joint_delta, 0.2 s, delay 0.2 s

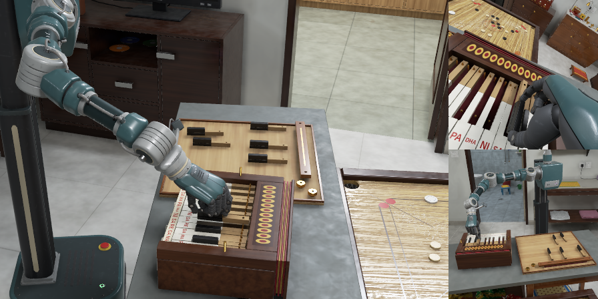R joints 51 90 -72 58 130 -40 -27, 442 -688 144, 9 18 -98, 94 -34 3, 35, tips 15 11 125, 19 79 125, 6 43 74, -10 40 66, -21 39 60. Torso joints 729. Base. Camera 310 -1855 960, 12 86 -49, 99 -12 2

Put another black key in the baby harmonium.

R494496496496511506491485t502511499i500487498m500500499r500500500l500500500 B500500500
